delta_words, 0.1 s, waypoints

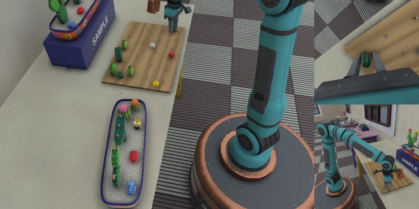R 81 788 1133, 0 100 0, -53 0 -85, 36. Camera 1583, 0 78 62, 100 0 0

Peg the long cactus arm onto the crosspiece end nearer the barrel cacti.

R up 1 tipaway 0 close 36
